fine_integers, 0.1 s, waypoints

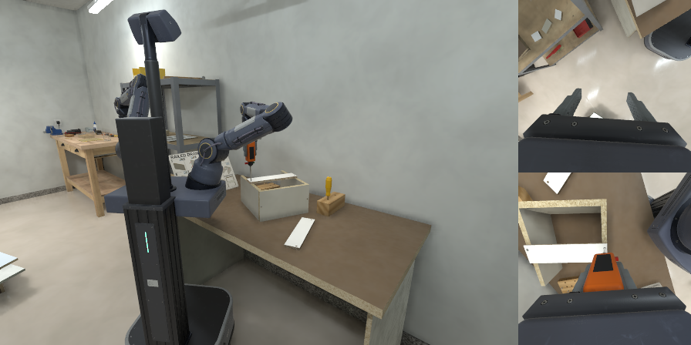R 246 -333 321, -1 -1 -100, -55 83 -1, 42. L 430 465 357, 12 8 -99, -93 -34 -14, 84. Base. Camera -1061 -566 597, 95 14 -27, 14 -99 -1
24616,-33306,32086,9026,-29972,162,4178,43047,46539,35702,-24668,17266,-788,8430,0,0,0

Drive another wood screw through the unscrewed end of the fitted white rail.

24573,-33390,32248,8449,-30135,27,3180,43096,46486,35700,-24752,17164,-777,8430,-3,8,1
